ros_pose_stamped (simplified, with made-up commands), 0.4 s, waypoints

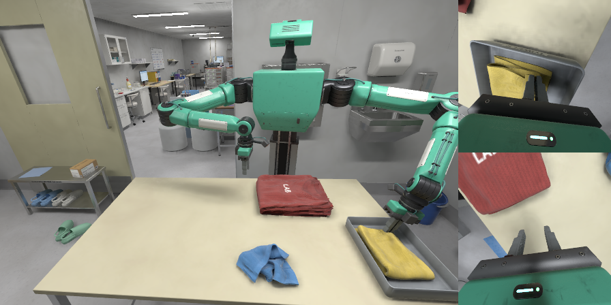R 384 -136 200, 0 0 -100, 100 4 0, 41. L 430 452 34, 7 -30 -95, -22 92 -31, 4. Base. Camera 1206 69 679, -86 -30 -42, -31 95 -4
right_pose: {position: {x: 0.3835, y: -0.1361, z: 0.2003}, orientation: {x: -0.693, y: -0.721, z: -0.002, w: 0.002}}
right_gripper: {position: 0.0408}
left_pose: {position: {x: 0.4302, y: 0.4518, z: 0.0341}, orientation: {x: -0.115, y: 0.981, z: -0.157, w: 0.019}}
left_gripper: {position: 0.0036}
base: {forward: 0.0000, left: 0.0000, turn_left: 0.000}

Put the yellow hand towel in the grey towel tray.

right_pose: {position: {x: 0.3834, y: -0.1362, z: 0.2004}, orientation: {x: -0.693, y: -0.721, z: -0.002, w: 0.002}}
left_pose: {position: {x: 0.4293, y: 0.4536, z: 0.0324}, orientation: {x: -0.116, y: 0.988, z: -0.097, w: 0.012}}
left_gripper: {position: 0.0116}
base: {forward: 0.0000, left: -0.0001, turn_left: 0.000}
